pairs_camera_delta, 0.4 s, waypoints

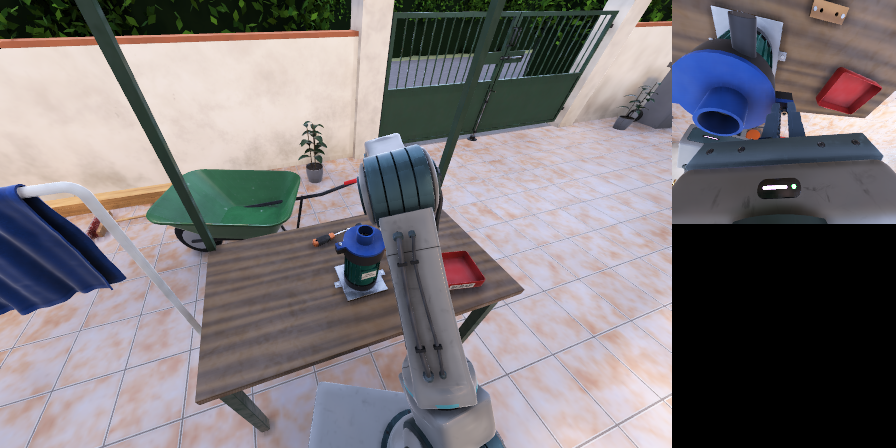R 160 15 766, 19 86 47, 83 -39 39, 10. Base. Head 7 42. Camera 751, 0 -74 -67

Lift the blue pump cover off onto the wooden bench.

position x=+0 y=+0 z=+0 grip=+16 | base forward=+0 left=+0 turn_left=+0.0 | head pan=-0.1 tilt=+0.0
